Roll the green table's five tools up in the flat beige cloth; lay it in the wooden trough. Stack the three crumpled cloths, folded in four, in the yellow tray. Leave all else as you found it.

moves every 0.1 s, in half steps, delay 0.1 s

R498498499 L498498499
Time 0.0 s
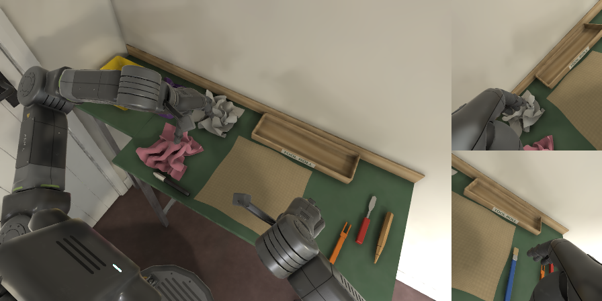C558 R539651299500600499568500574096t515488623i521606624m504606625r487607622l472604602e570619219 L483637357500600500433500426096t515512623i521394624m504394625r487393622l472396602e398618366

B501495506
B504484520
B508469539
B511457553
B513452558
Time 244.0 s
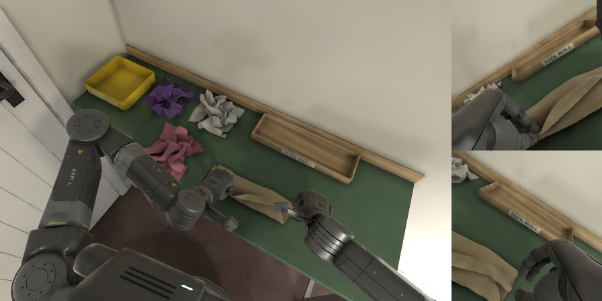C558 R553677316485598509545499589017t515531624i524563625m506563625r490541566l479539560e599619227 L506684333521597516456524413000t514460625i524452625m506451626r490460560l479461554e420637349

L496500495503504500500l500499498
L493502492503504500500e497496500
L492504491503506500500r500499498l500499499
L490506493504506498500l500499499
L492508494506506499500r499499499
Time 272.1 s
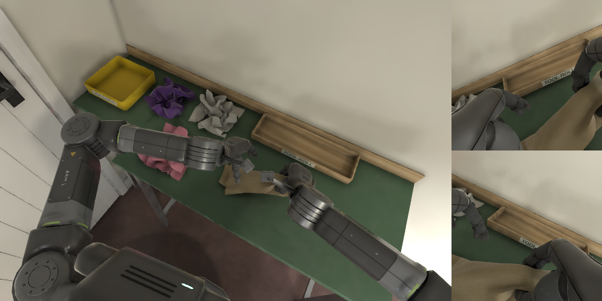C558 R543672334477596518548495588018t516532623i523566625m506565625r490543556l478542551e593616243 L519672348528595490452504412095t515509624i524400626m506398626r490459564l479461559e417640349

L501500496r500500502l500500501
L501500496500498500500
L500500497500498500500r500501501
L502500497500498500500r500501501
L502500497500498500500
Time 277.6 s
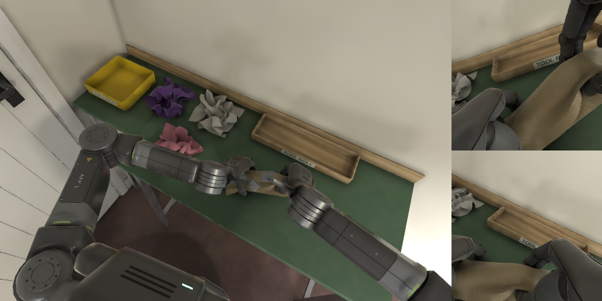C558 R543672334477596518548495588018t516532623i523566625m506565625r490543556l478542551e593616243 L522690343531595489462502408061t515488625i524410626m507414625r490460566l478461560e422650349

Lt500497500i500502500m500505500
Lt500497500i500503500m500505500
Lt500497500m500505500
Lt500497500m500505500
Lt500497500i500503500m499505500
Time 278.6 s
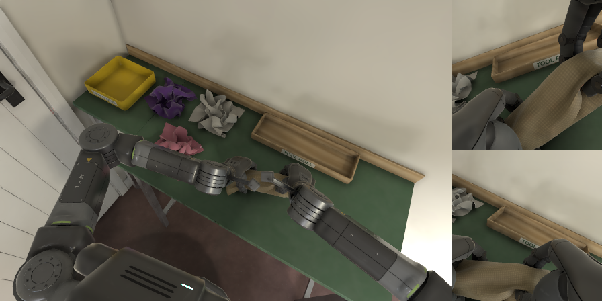C558 R543672334477596518548495588018t516532623i523566625m506565625r490543556l478542551e593616243 L522690343531595490462502408046t515482625i523418626m507424626r490460566l478461560e422650349

Lt500496500i500504500m500506500
Lt500495500i500505500m500506500
Li500506499m499506499
Lt500494499i500506499m499507499
Lt500494499i500506499
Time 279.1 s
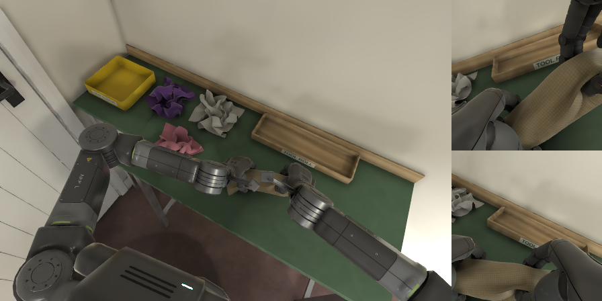C558 R543672334477596518548495588018t516532623i523566625m506564625r490543556l478542551e593616243 L522690343531595490462502408038t515480625i523425625m507429626r490460566l478461560e422650349

Li500504500m500506499
Lt500499500i500504501m500506500
Li500504500
Li500506500m500505500
Li500507500m500506500
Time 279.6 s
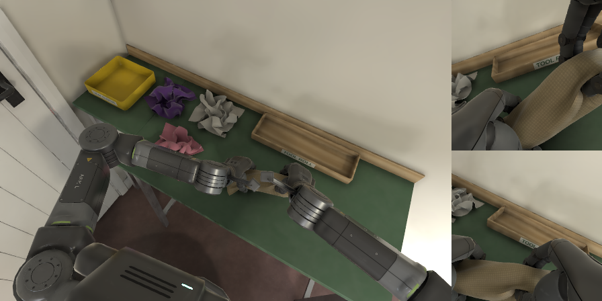C558 R543672334477596518548495588018t516532623i523566625m506564624r490543556l478542551e593616243 L522690343531595490462502408033t515480625i524429626m506435626r490460566l478461560e422650349

Li500506500m500506500
Li500507499m500506499
Lm500506499
Rt501510498i500493499 Li500502499m500506499
Rm500498500 Lm500505500
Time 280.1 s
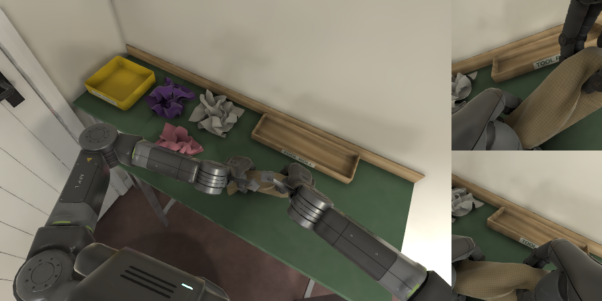C558 R543672334477596518548495588008t516538621i523562624m506561623r490543556l478542551e593616243 L522690343531595489462502408026t515480625i524436625m507443625r490460566l478461560e422650349

Ri500496499m500498500 Lm500505500
Rt500505499i500497499m500497500 Lm499505500
Rt500505499i500497499m500496499 Lm499506500
Ri500497500 Li500499500m499506499
Rt501505498m500497499 Lm500507499
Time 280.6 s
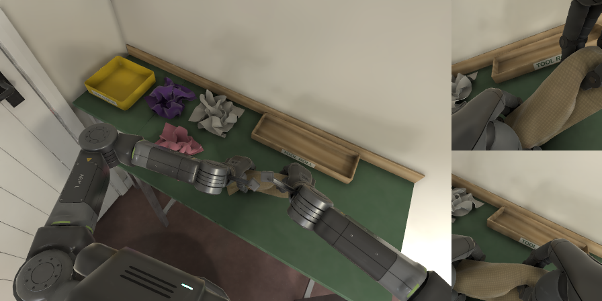C558 R543672334477596518548495588002t515541622i523558624m506558623r490543556l478542551e593616243 L522690343531595490462502408025t515480625i524435625m506446627r490460566l478461560e422650349

Ri499497499m500497499 Lt500494499m500503498
Rt501506498i499497499m500496499 Lt501489498i499502499m500505497r500500499l501500499
Lt501483497i499505499m499507496r500500497l501500497
Lt501481496i499507499m499509496
Ri500497499 Lr500500497
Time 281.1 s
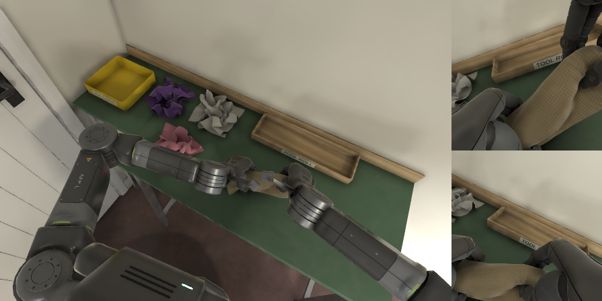C558 R543672334477596518548495588000t516542621i523557624m506557623r490543556l478542551e593616243 L522690343531595490462502408020t515477624i523439624m507446626r490460563l479461557e422650349

Lr500500497l501499497
Lt501483496
Lm498510495r500500497
Lt501482496r500500497l500500498
Ll500500498
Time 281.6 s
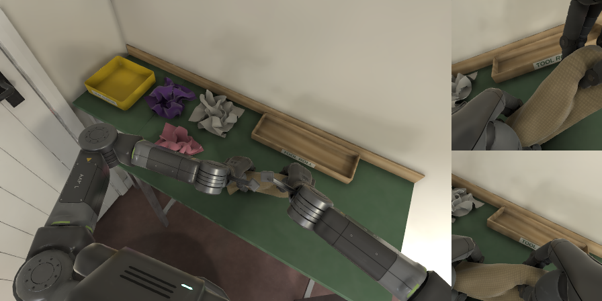C558 R543672334477596518548495588000t515542621i523557624m506557623r490543556l478542551e593616243 L522690343531595490462502408019t515477624i523440624m506446626r490460559l479460554e422650349

Lr500499498l500500498
Li500502499l500499498
Lr499499498
Lr499499498
Ll500499499
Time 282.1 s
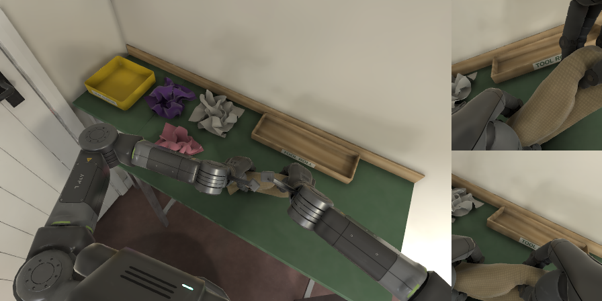C558 R543672334477596518548495588000t515542621i523557624m506557623r490543556l478542551e593616243 L523690343531595489461502408018t515477624i523441623m506446626r490459557l479459551e422650349

Lr500499499
Lr500498499l500499500
hold
hold
hold
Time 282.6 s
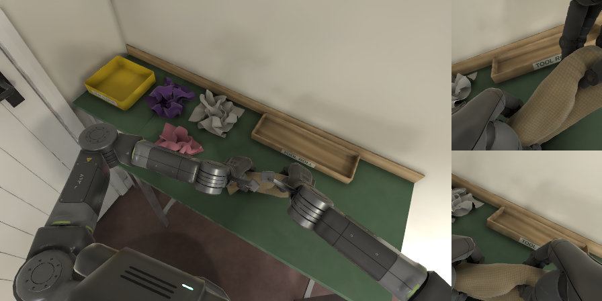C558 R543672334477596518548495588000t515542621i523557624m506557623r490543556l478542551e593616243 L523690343531595489461502408018t515476624i523441623m506446626r490457556l478458551e422650349

hold
hold
hold
hold
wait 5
L496498502
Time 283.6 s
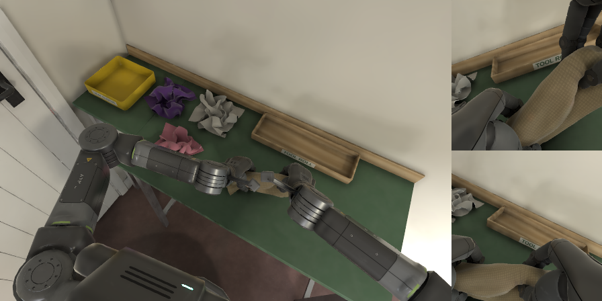C558 R543672334477596518548495588000t515542621i523557624m506557623r490543556l478542551e593616243 L523690343531595489461502408018t515476624i523441623m506446626r490457556l478458551e422650349

L496494505500502500500
L495488506
L496482509502504501500m500511495
L494478508502504501500
L494478508502506501500
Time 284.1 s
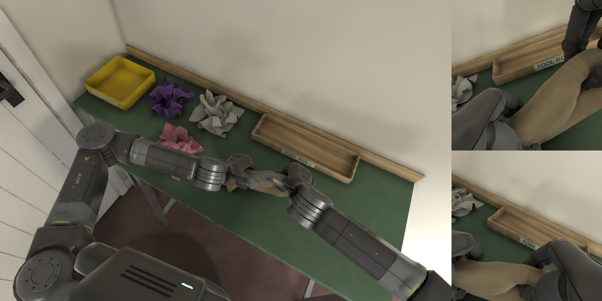C558 R543672335477596518548495588000t515542621i523556624m506557623r490543556l478542551e593616243 L522688345530595489459502409018t515476624i523441624m507445627r490456556l478458551e421649349

L494478508m498512495
L496478509502504501500
L496478509502504501500
L497478508503506500500
L497480508501504498500
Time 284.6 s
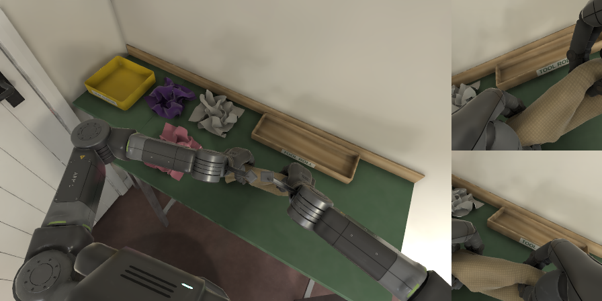C558 R543672335477596519548495588000t516543621i523557624m506557623r490543556l478542551e593616243 L521683347527596489454503411019t515476624i524439624m506446627r490456555l478458551e419645349

L497480508501504498500i499504499
L496484505t501482496
L498488503
L497492500498500499500
hold
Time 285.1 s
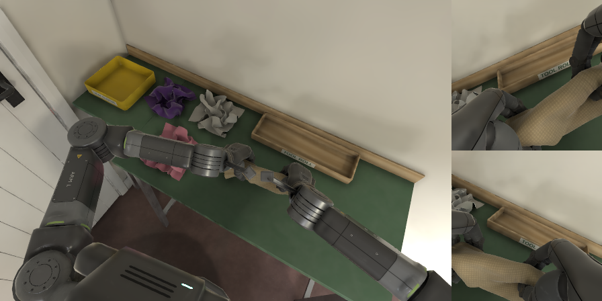C558 R543672334477596518548495588000t516543621i523557624m506557623r490543556l478542551e593616243 L520680348527596490452504412019t515477625i523439624m506447627r490456555l478458551e418644349

Li500505499m499511495
hold
hold
Lt501480495m500511494
hold
hold
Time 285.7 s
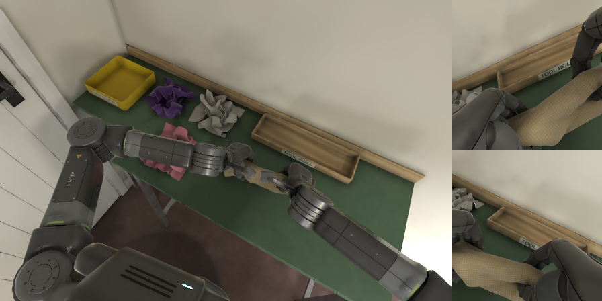C558 R543672334477596518548495588000t516543621i523557624m506556623r490543556l478542551e593616243 L520680348527596489452504412019t515477625i524439625m507448627r490456555l478458551e418644349

Li499505498
hold
hold
Li499505499
hold
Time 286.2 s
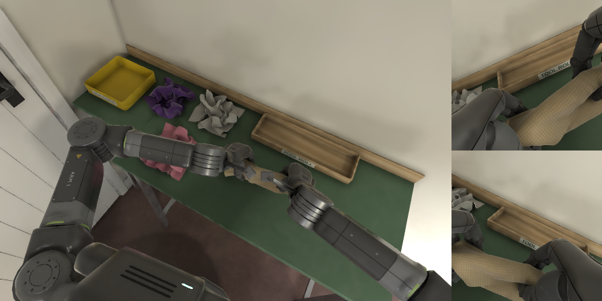C558 R543672334477596518548495588000t516543621i523557624m506556623r490543556l478542551e593616243 L520680348527596489452503412019t515477625i523439624m508448627r490456555l478458551e418644349

hold
hold
hold
hold
hold
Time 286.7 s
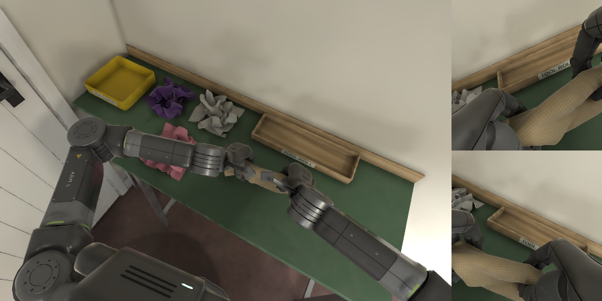C558 R543672334477596518548495588000t516543621i523557624m506556623r490543556l478542551e593616243 L520680348527596489452503412018t515477625i523439625m507449626r490456555l478458551e418644349

hold
hold
hold
hold
hold
hold
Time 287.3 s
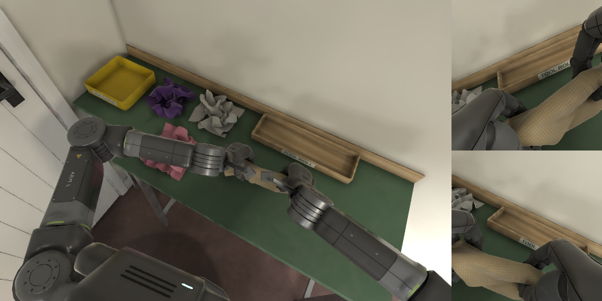C558 R543672334477596518548495588000t516543621i523557624m506556623r490543556l478542551e593616243 L520680348527596489452503412018t515477625i523439625m507449626r490456555l478458551e418644349

hold
hold
hold
hold
hold
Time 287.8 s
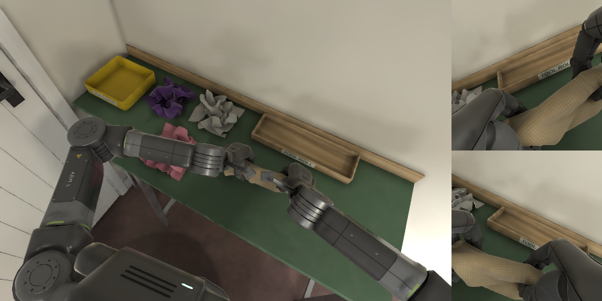C558 R543672334477596518548495588000t516543621i523557624m506556623r490543556l478542551e593616243 L520680348527596489452503412018t515477625i523439625m507449626r490456555l478458551e418644349

hold
hold
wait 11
R506496505 L506494505
R514494511 L513492513
R523490520 L523488520501502498500
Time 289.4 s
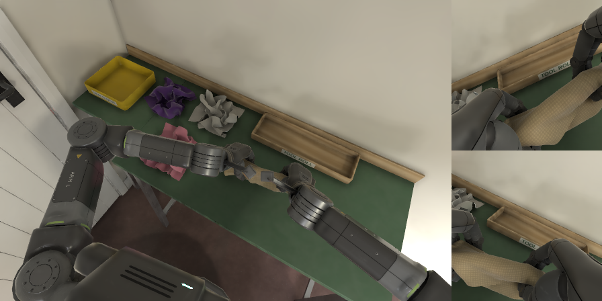C558 R544671335477596518548495588000t516543621i523557624m506556623r490543556l478542551e593616243 L521680349527596489452504412018t515477625i523439625m507449626r490456555l478458551e419644349

R529490525 L528486526e519490502
R531488529 L533486530501502496500e524490501
R534490528 L534488528
R534492528 L533490530
R534494528 L534490528501500498500
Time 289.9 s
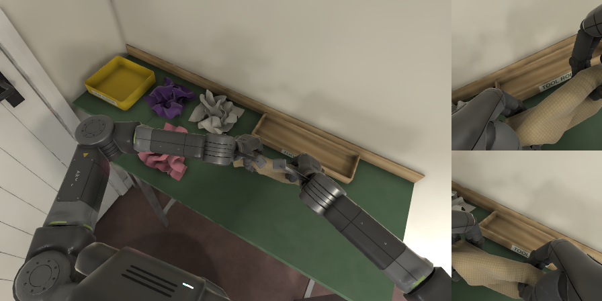C558 R552669342477596518548495588000t516543621i523557624m506556623r490543556l478542551e593616244 L529678356527596490451505413018t515477625i523439625m507449626r490456555l478458551e425642349

R533496530e496504512 L533492530
R534496528e496504512 L534494528
R534496528e497506510 L534494528
R534498528e495504514 L534496528
R534496531 L533494530
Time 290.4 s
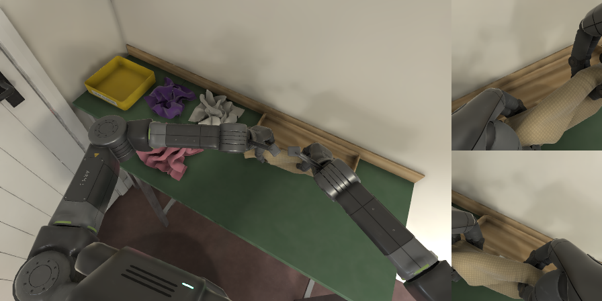C558 R560669350477596518548495588000t516543621i523557624m506556623r490543556l478542551e592617247 L538678364527596490451505413017t515476625i523439625m507449626r490456555l478458551e434642349

R534498528 L533494530
R534500528 L532498527
R534498528 L534494528
R534498528 L533494530
R534498528 L533494530
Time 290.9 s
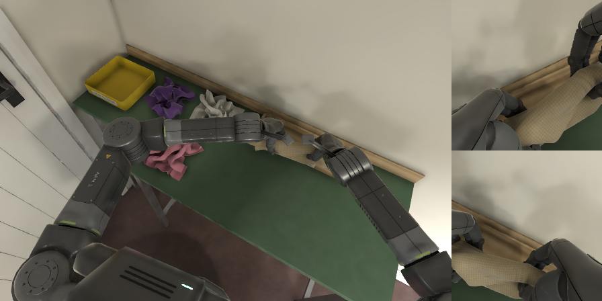C558 R569669357477596518548495588000t516543621i523557624m506556623r490543556l478542551e591619250 L546678371527596490451505413017t515476625i523439625m507449626r490456555l478458551e441642347

R533498530 L533496530
R533500530 L533496530
R531502531 L530500530
R530504530 L527502531
R527506531500500500500e483512529 L525504529
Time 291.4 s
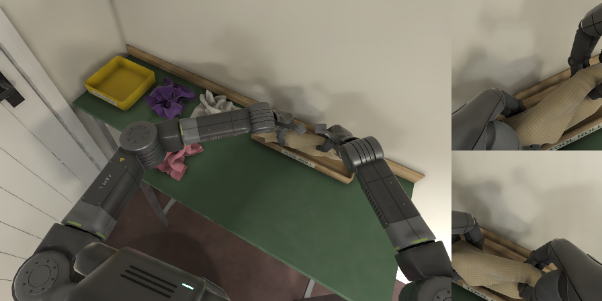C558 R578669366477596518548495588000t516543621i523557624m506556623r490543556l478542551e588623257 L555678380527596490451505413017t515476625i523439625m507449626r490456555l478458551e454642343

R524506528 L524504528e541498483
R517504521 L517502521
R510502513 L509498514
L504498505
L499498502
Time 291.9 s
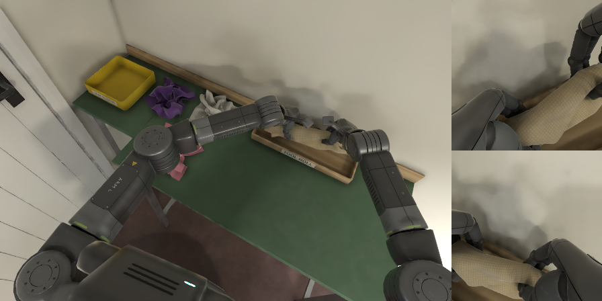C558 R583671372477596518548495588000t516543621i523557624m506556623r490543556l478542551e585625262 L561680386527596490451505413017t515476625i523439625m507449626r490456555l478458551e461641340

R498496499
hold
hold
R497500498
R498502496 L498500499
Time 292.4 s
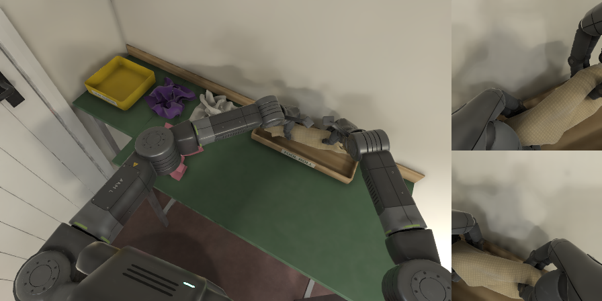C558 R584671372477596518548495588000t516543621i523557624m506556623r490543556l478542551e585625262 L561680386527596491451505413017t515476625i523439625m507449626r490456555l478458551e461641340

R499506494500502500500 L500502497498502499500
R500512493500506500500 L501508496
R499516492500506500500 L502510497498504499500
R499518489500506500500 L502514497498504499500
R499520489500506500500 L502512497
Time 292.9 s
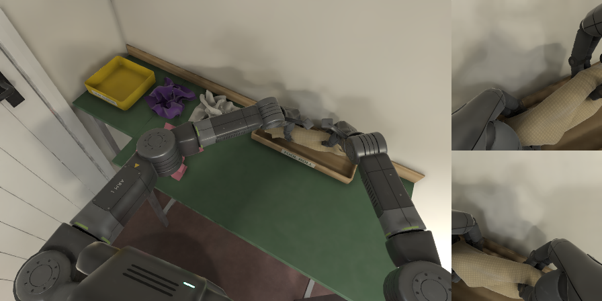C558 R584674371477595519551495586000t516543621i523557624m506556623r490543556l478542551e586626260 L562683385526596489449505414017t515476625i523439625m507449626r490456555l478458551e462643339

R499520492500506500500 L501512496497502498500
R498520493 L499512494
R496520495 L498510496498500499500
R498518496 L497508498
R498514496 L497504498
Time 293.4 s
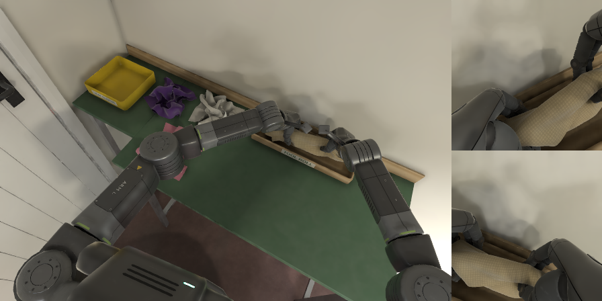C558 R584679370478595520553495584000t516543621i523557624m506556623r490543556l478542551e587627259 L562687385526596488448504415017t514477625i523439625m507449626r490456555l478458551e463645339

R497508498 L497504498m498510495
R497502498
hold
hold
hold
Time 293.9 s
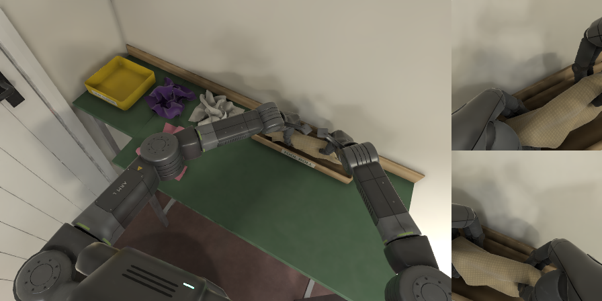C558 R584681369478595520553495584000t516543621i523557624m506556623r490543556l478542551e587628259 L562687385526596488448504415017t514476625i523439625m507449626r490456555l478458551e463645339

hold
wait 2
R498500499
R498504499 L498500499
R498506499 L500498500
R497506498
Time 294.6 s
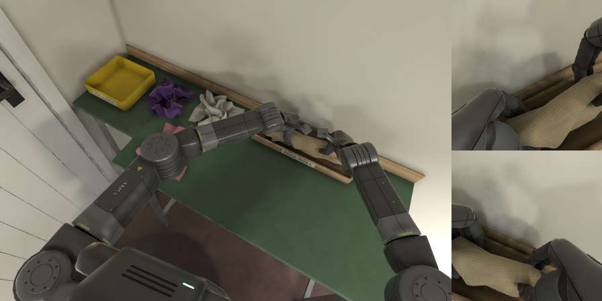C558 R584681369478595520553495584000t516543621i523557624m506556623r490543556l478542551e587629259 L562687385526596488448504415017t514476625i523439625m507449626r490456555l478458551e463645339

hold
R497504498
hold
hold
hold
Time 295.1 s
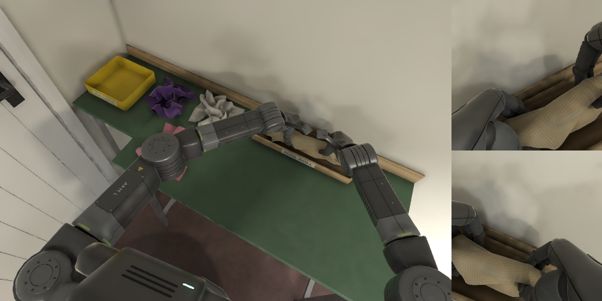C558 R584682369478595520553495584000t516543621i523557624m506556623r490543556l478542551e587629259 L562687385526596488448503415017t513476625i523439625m507449626r490456555l478458551e464645338

Rt500503499i500498500m500499500 L498500499t503482496i500504498m499508496r500501501
Rt500494501i500505501m500506501r499499502l500500502 Lt502491498i500496500m500496499r500502504l501501502
Rt499481503i501514502m500516503r500498506l501497504 Lt502504500i501486501m501481501r500503508l500501504
Rt499476503i500519501m500520502l500498506 Lt502510500i501483501m501471501r500503509l501502507
Rt499480502i500517501m500517502l500499504 L497496500t501513500i500484500m500475499r500501506l500502506
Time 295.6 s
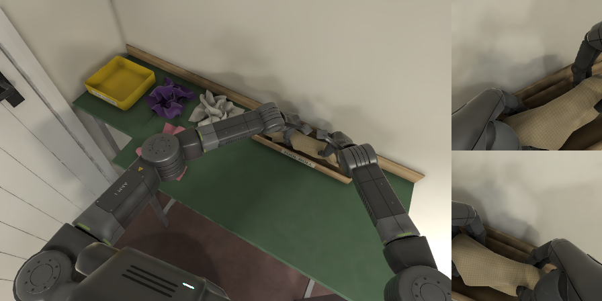C558 R584683369478595520553495584026t515528624i524569625m506568625r490541561l479540555e588629259 L563688385526596488448503415034t515479625i524428626m508433627r490459561l479460555e464646338

Ri500509500m500512500r500500502l500500502 Li500492500m498484498r500500503
Rt500496500i500502500m500503500r500500502l500500502 Lt500503500m498495499r500500503
Rm500499500 Lm498497500l500500501
Rr500500502 Lm499499500
Ri500499500l501500501
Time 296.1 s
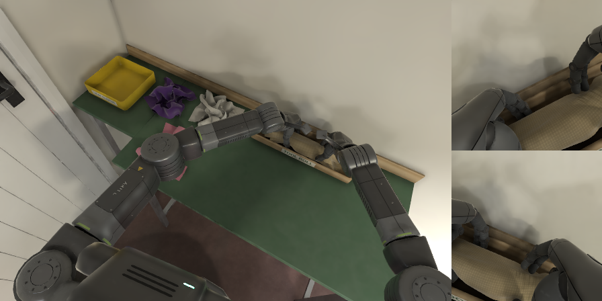C558 R584683369478595520553495584045t515517624i524577625m506577625r490541564l478540558e588629259 L563688385527596488448504415053t515487625i524420626m506419625r490460566l479461559e463646339

Rl501500501
Rr500499501
Rl500499501 Lm500499500
Rr500499501
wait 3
Lm501499500
R496496499
hold
Lm500499500
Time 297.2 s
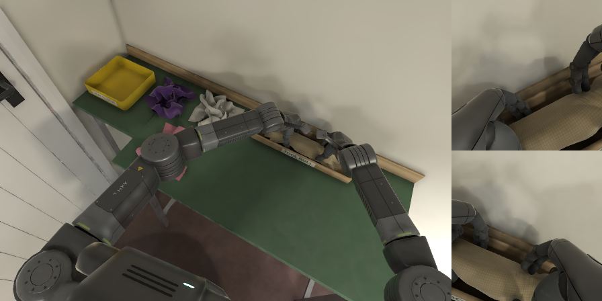C558 R584682369478595520553495584044t515517624i524576625m506577625r490540566l478539560e587629259 L562688385527596488448504415053t515487625i524420626m507420625r490460566l479461559e463646339

hold
hold
hold
hold
hold
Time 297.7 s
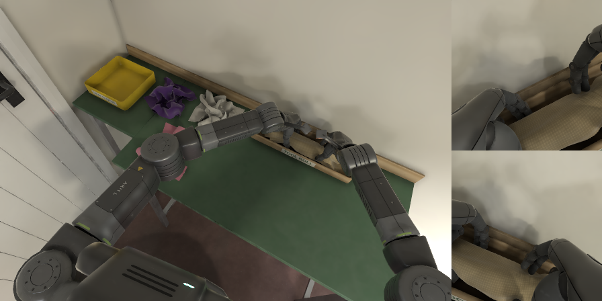C558 R584682369478595520553495584044t515517624i524576625m506577625r490540566l478539560e587629259 L563688385527596488448504415053t515487625i524420626m506420625r490460566l479461559e463646339

R497490498t500498500i500502500m500502500 L497488498t500504500i500496500m500494501
R497480498 L495478496
R498466496e497480500 L491464496t500503500m500494501
R498460493 L489456494m500499500
R499458489500502497500 L488452493
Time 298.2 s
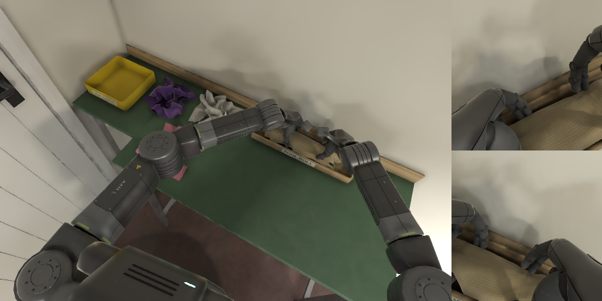C558 R584677369478595520553495584048t515515624i524578625m506578626r490540566l478539560e588626259 L562682384527596488448504415061t515491625i524416626m507414626r490460566l479461559e462643340

R498462486 L482454494500500503500m500502499
R499466482498500496500 L476458492502500504500e483474509
R499468479496500495500 L471462488504500505500e477474510
R498470476495500494500 L467464487504500505500
R498472476495500494500 L465466486504500505500
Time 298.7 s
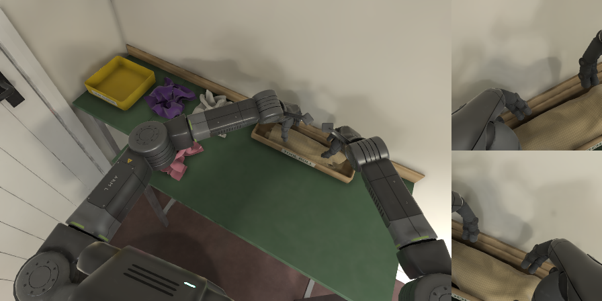C558 R584670365481596519554494584048t515515624i524578625m506578626r490540566l478539560e588622256 L557673383524597490448504415060t515491625i524416626m506416625r490460566l479461559e458638342

R499476474495500494500 L464466488504500508500
R499474474495500494500 L466464489504500508500
R498474476498500493500 L469466489502500507500
R498476476496500495500 L469470489504500505500
R496480482498500496500 L476476489
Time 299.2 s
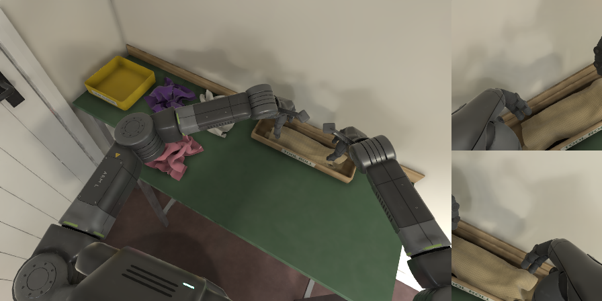C558 R585664359486598515554494584048t515515624i524578625m506578626r490540566l478539560e590617252 L549665380519598493448503414060t515491625i524416626m506416625r490460566l479461559e451633345

R497486488497500498500 L482482494502500504500
hold
hold
hold
hold
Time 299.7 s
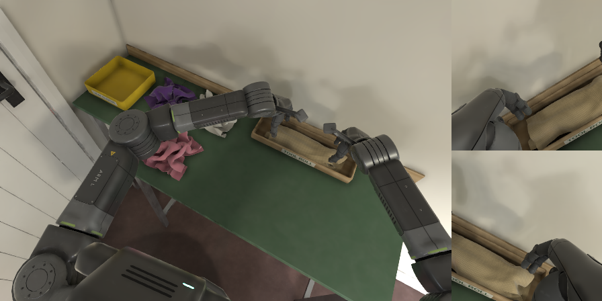C558 R585662357488598514554495584048t515515624i524578625m506578626r490540566l478539560e590615250 L546662379516598494448503415060t515491625i524416626m506416625r490460566l479461559e448631345

hold
B501504500
B503516500
B506532499
B509545499
R487496507500500497500 B510548500
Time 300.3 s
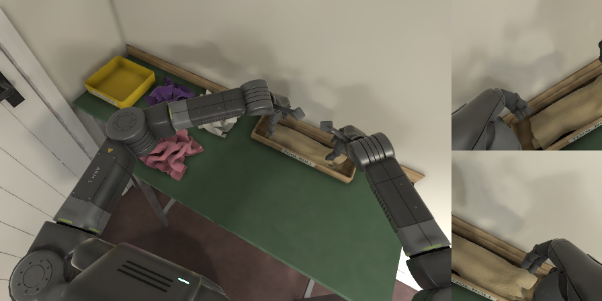C558 R579662361487598514554495584048t515515624i524578625m506578626r490540566l478539560e581615258 L541662384516599494448503415060t515491625i524416626m506416625r490460566l479461559e439632353

B509543500
B506529500
B502511499
hold
hold
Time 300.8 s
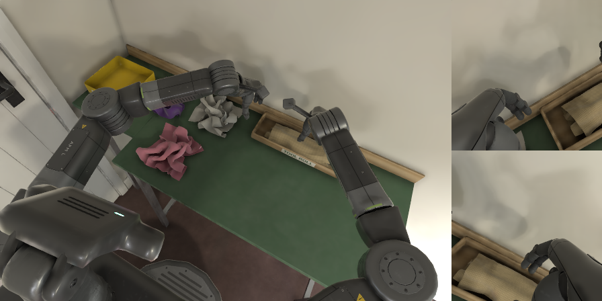C558 R565662373489598514554495584048t515515624i524578625m506578626r490540566l478539560e572615265 L527663396517598493448503415060t515491625i524416626m506416625r490460566l479461559e430631361

hold
hold
hold
hold
hold
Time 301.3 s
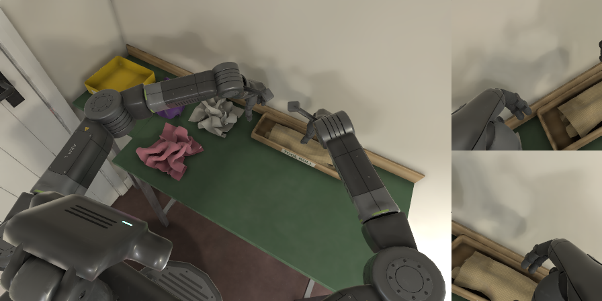C558 R566662373488598514554495584048t515515624i524578625m506578626r490540566l478539560e571615266 L528663395516598494448503415060t515491625i524416626m506416625r490460566l479461559e430631361

hold
hold
R496498499t500501500i500499500m500499500 L494498498
R482496494498496499500t500506500i500495500m500495500 L481496495500504500500t500495499i500505499m500506500
R467492487498490499500 L462492491502508501500t500489499i500511499m500512500
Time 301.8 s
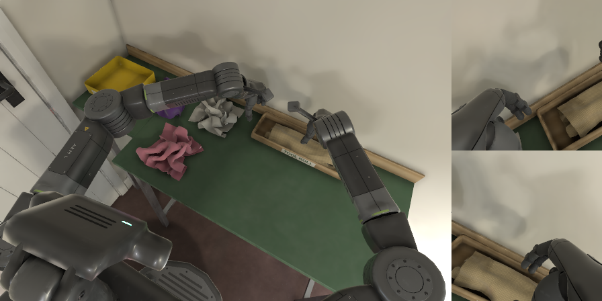C558 R567662372488598514554495584047t515516624i524578625m506578626r490540566l478539560e572615265 L528662395516598494448503415060t515491625i524416626m506416625r490460566l479461559e429631362

R449488478498484496500t500501500i500499500m500499500 L435488486502512504500t500489500i500511500
R433486472496480495500t500505499i500498499m500497499r500500499 L417488480502516504500t500496500i500502500m500501500r500500499
R425486470496478495500t500501500i500498500m500498500r499500500 L409486478502518504500t500501500i500501500m500501500r499500500
R425484470495478496500t500504500i500497500m500497500e496484495 L410486479502518504500t500502500i500501500r499500500
R426486469495478496500t501508499i500495500m500496499r500500498l501501498e494482498 L410486479502518507500t500496500i499505500m500505500r500500499
